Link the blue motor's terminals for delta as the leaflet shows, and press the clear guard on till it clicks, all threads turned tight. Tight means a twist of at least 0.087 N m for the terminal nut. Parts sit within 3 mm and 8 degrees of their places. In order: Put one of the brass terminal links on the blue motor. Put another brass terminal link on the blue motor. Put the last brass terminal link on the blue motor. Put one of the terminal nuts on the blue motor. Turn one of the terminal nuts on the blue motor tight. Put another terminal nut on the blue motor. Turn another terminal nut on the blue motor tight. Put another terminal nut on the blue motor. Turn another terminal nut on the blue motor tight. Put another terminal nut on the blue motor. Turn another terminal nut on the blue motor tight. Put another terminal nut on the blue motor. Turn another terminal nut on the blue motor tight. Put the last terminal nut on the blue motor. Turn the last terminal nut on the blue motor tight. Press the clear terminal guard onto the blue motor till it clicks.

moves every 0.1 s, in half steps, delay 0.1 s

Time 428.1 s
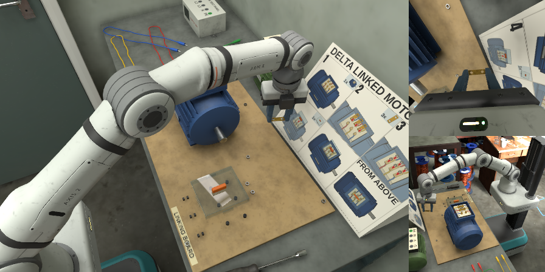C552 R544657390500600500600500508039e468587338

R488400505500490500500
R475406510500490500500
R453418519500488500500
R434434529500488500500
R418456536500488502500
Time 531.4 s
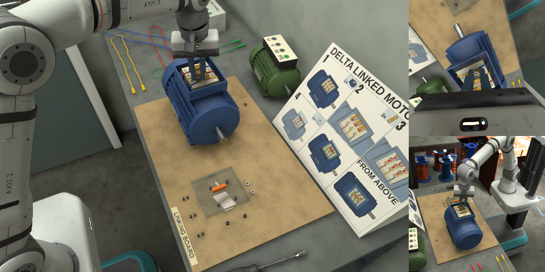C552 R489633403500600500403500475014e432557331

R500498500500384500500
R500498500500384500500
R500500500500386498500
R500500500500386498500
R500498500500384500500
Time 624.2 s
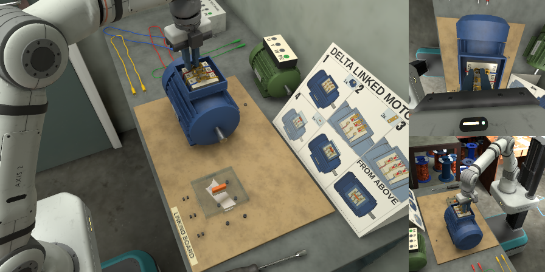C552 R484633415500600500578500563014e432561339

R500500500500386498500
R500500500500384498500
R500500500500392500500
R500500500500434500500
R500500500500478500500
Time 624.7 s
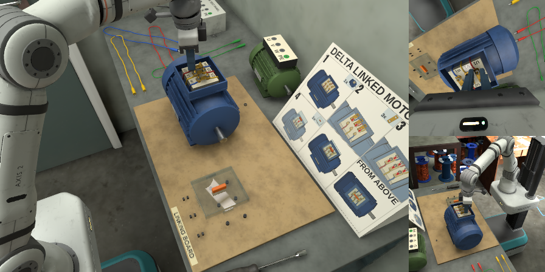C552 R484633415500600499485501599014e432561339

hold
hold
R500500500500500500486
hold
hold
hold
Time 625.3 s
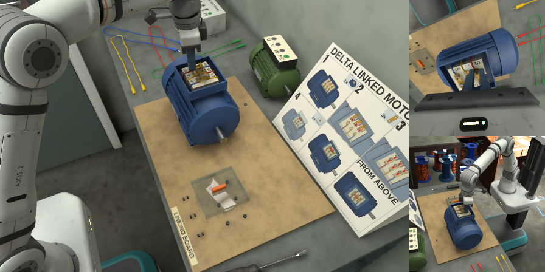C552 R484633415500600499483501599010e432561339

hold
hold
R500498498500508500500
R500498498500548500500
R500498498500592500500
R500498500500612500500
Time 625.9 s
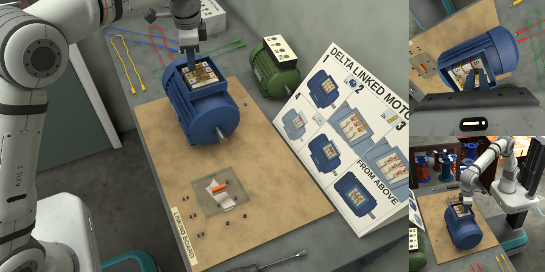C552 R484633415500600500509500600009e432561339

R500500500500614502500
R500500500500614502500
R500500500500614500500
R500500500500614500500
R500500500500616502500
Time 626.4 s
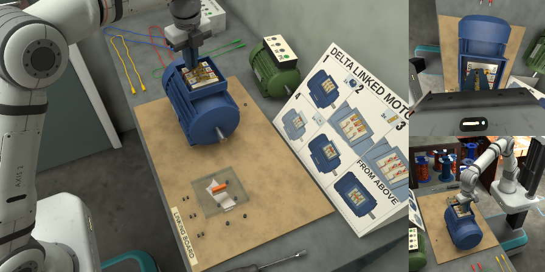C552 R484633415500600500592500539009e432561339

R500500500500616502500
R500500500500614500500
R500500500500614500500
R500500500500614502500
R502500500500616502500
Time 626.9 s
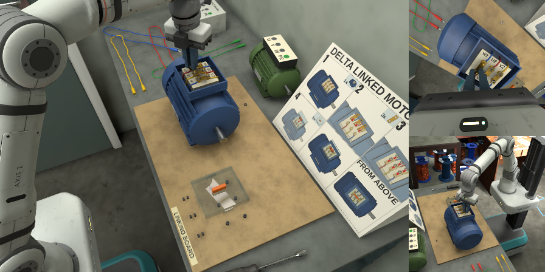C552 R484633415500600500584500445009e432561339

R502500500500616502500
R502500500500614500500
R502500500500614500500
R502500500500616500500
R502500500500616500500
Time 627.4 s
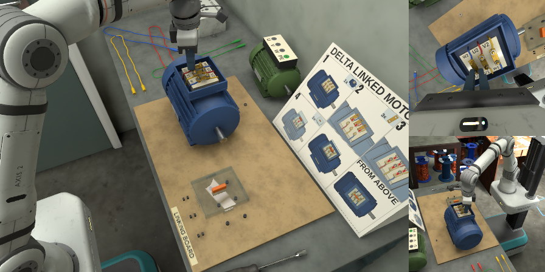C552 R484633415500600500479500402009e432561339

R502500500500614500500
R502500498500614500500
R502500498500614500500
R502500498500614500500
R502500498500616500500
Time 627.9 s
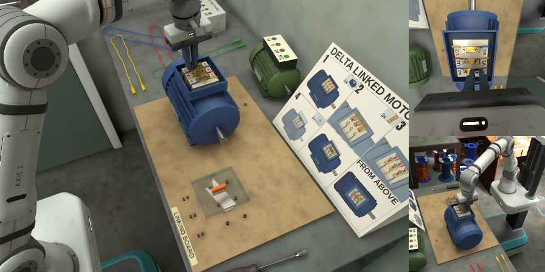C552 R484633415500600500407500463009e432561339

R502500498500608500500
R502500498500566500500
R500500498500524500500
hold
hold
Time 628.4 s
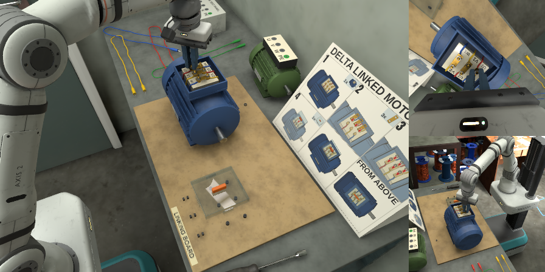C552 R484633415500600500407500535009e432561339

R500500498498498500510
R500500498498498500505
hold
R500498500
R500498500500492500500
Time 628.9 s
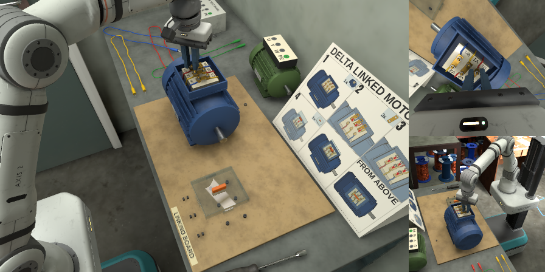C552 R484633415500600500406500535014e432561339

R500500500500452500500
R500500500500408498500
R500500500502388498500
R500500500500386500500
R500498500500386500500
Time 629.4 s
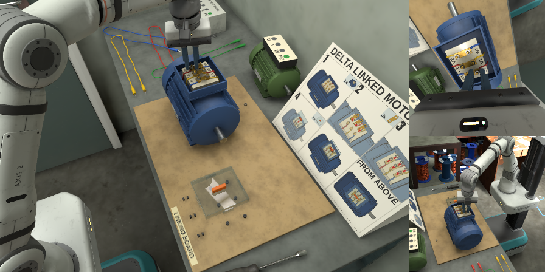C552 R484633415500600500405501468014e432561339

R500498502500384500500
R498498500500384498500
R500500498500386498500
R500500500500386500500
R500500500500386500500
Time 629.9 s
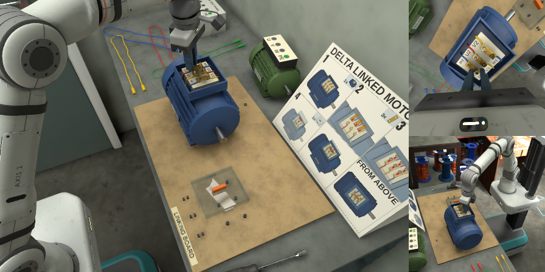C552 R484633415501600500474500403014e432561339

R500500500500386500500
R500498500500384498500
R500498500500384498500
R498500498500386500500
R500500500500386500500
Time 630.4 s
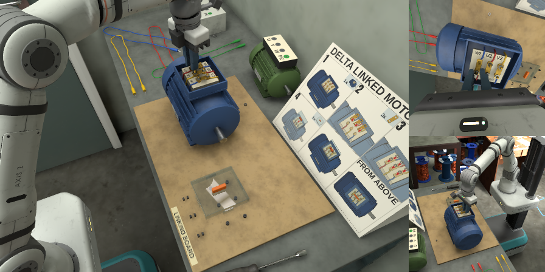C552 R484633415500600500574500433014e432561339

R500500500500384498500
R500500500500384498500
R500498500500386498500
R500500500500386500500
R500500500500384500500
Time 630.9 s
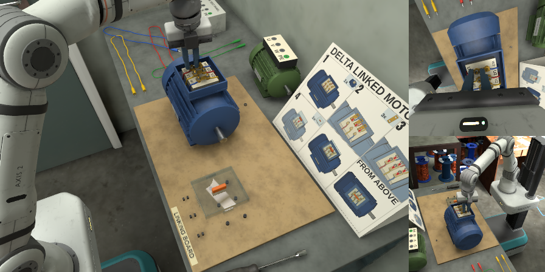C552 R484632415500600500590500544014e432561339

R500500498500384498500
R500498498500386498500
R498498500500386500500
R500500500500394500500
R500500500500434500500
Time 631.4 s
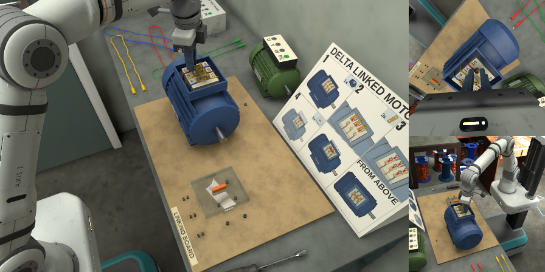C552 R484632415500600499503501600014e432561339

R500500500502476500500
R500500500
hold
R500498500500502500486
hold
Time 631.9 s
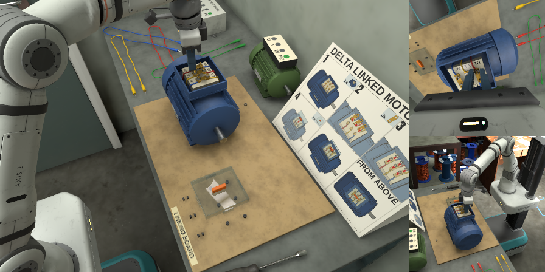C552 R484633415500600500483500599014e432561339

hold
hold
R500500498500508500500
R500500498498548500500
R500500498498590500500
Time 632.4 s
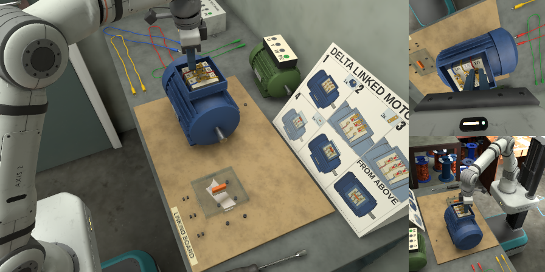C552 R484632415500600500486500599009e432561339

R500500500500610500500
R500500500500614500500
R500500500500616502500
R500500500500616502500
R500500500500614502500
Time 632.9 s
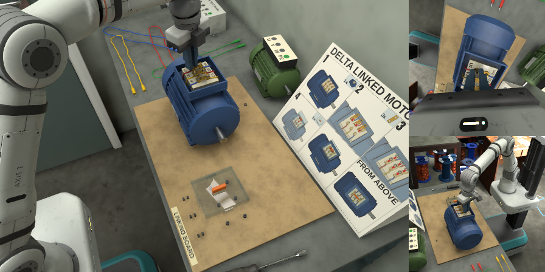C552 R484632415500600500575500566009e432561339

R500500500500614502500
R500500500500616500500
R500500500500616500500
R500500500500614502500
R502500500500614502500
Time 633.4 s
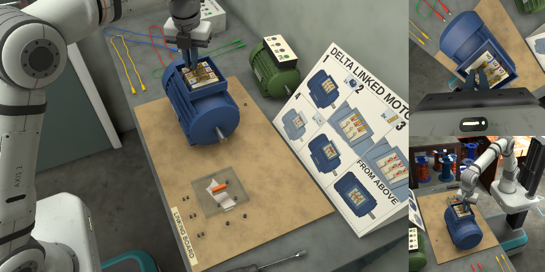C552 R484633415500600500589500454009e432561339

R502500500500616502500
R502500500500616502500
R502500500500614500500
R502500500500614500500
R502500500500616500500
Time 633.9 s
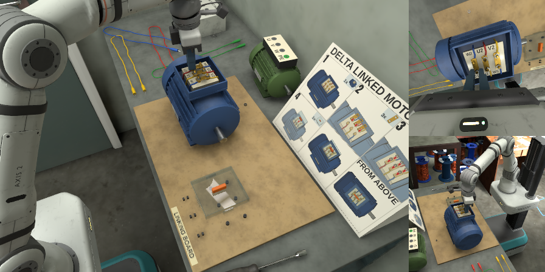C552 R484633415500600500501500400009e432561339

R502500500500616500500
R502500500500614500500
R502500498500614502500
R502500498500616500500
R502500498500616500500
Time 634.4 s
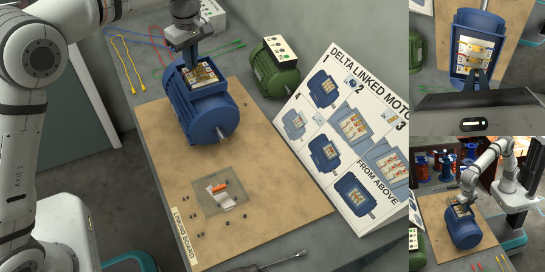C552 R484633415500600500412500453009e432561339

R502500498500614500500
R502500498500606500500
R500500498500568500500
hold
hold
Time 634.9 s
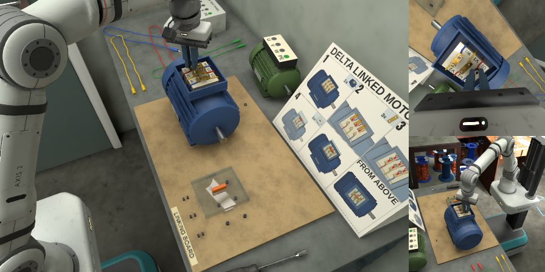C552 R484633415500600500406500534009e432561339

hold
R500500498498500500510
R500500498498500500505
hold
hold
R500500500500474500500
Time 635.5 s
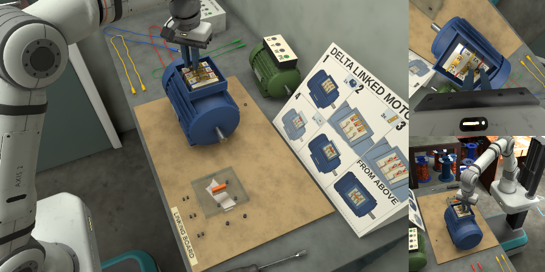C552 R484633415500600500406500535014e432561339

R500500500500428500500
R500500500500396500500
R500500500500386500500
R500500500500384500500
R500500500502384498500
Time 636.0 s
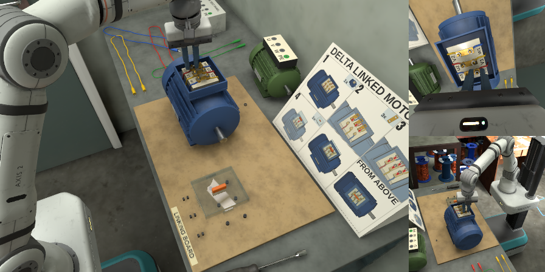C552 R484633415500600500405500468014e432561339

R500500500502386498500
R500498500500386500500
R500498500498384500500
R500500500500384498500
R498500500500386498500
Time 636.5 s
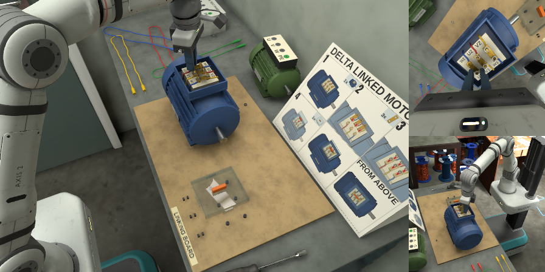C552 R484633415500600500485500401014e432561339

R498500500500386500500
R500500500500386500500
R500500498500386498500
R500498498500384498500
R500498500500384500500
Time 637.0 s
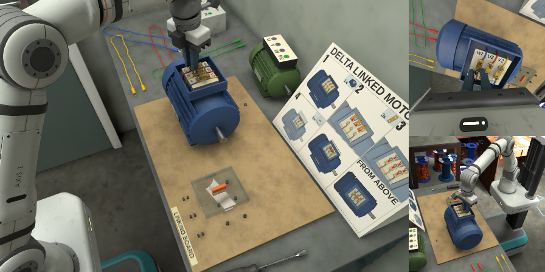C552 R484633415500600500586500450014e432561339

R500500500500386500500
R500500500500386498500
R500500500500384498500
R500500500500384498500
R500500500500386498500
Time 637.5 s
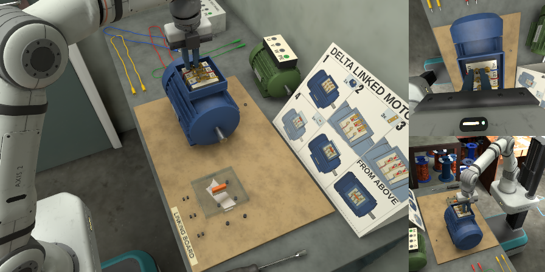C552 R484633415500600500584500554014e432561339

R500498500500386500500
R500500500500386500500
R500500500500384498500
R498500500500410498500
R498500500500458500500
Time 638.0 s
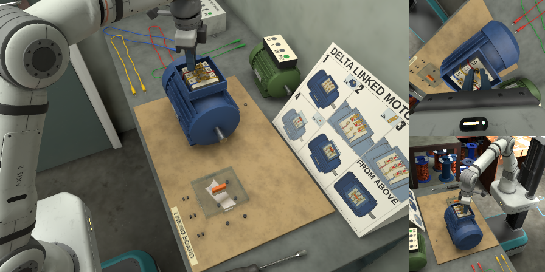C552 R484633415500600499494501600014e432561339

R500500500
hold
hold
R500500500500500500486
hold
hold
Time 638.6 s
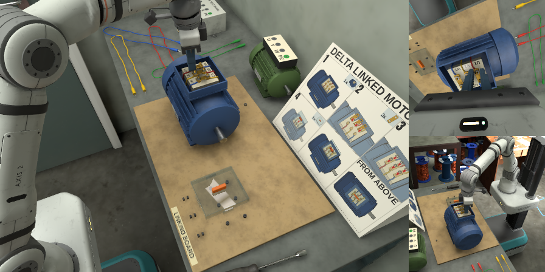C552 R484633415500600499484501599013e432561339

hold
hold
hold
R500500498500524500500
R500500498500568500500
R500500500500596500500
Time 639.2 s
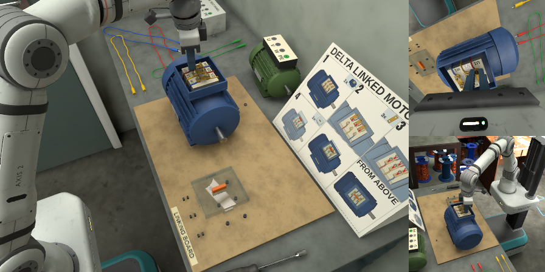C552 R484633415500600500498500600009e432561339

R500500500500606502500
R500500500500606502500
R500500500500606502500
R500500500500606500500
R500500500500608500500
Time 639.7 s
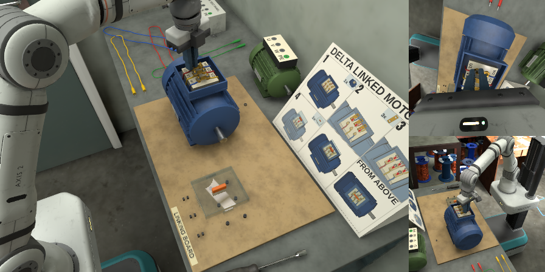C552 R484633415500600500583500556009e432561339

R500500500500608500500
R500500500500606502500
R500500500500606502500
R500500500500606502500
R500500500500606502500
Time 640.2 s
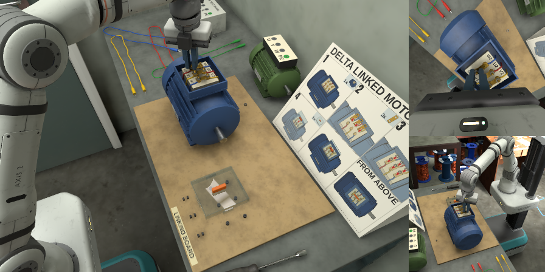C552 R484633415500600500591500459009e432561339

R500500500500606502500
R502500500500608500500
R502500500500608500500
R502500500500606502500
R502500500500606502500
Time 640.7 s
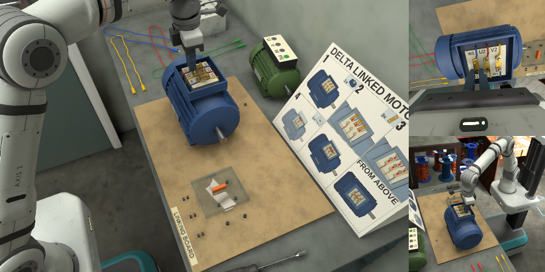C552 R484633415500600500513500401009e432561339

R502500500500598500500
R502500500500580500500
R502500500500562500500
R502500500500548500500
R502500500500530498500
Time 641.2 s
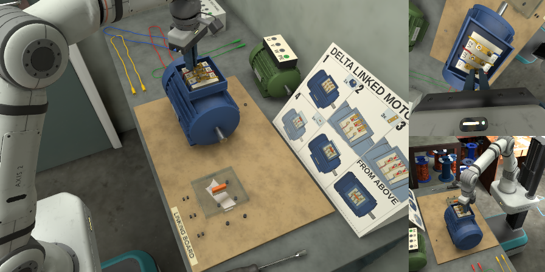C552 R484633415500600500441500419009e432561339

R502500500500514498500
hold
hold
R502500500500510500500
R502500500502522500500
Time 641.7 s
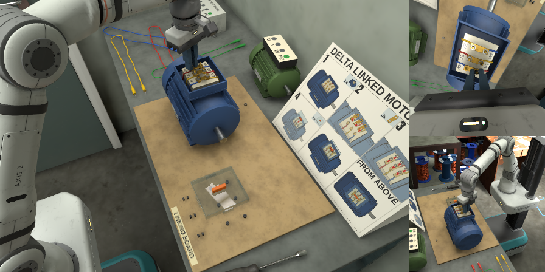C552 R484633415500600500433500426009e432561339

R502500500502526500500
R502500500500526500500
R502500500500516500500
hold
R502500500500502498500
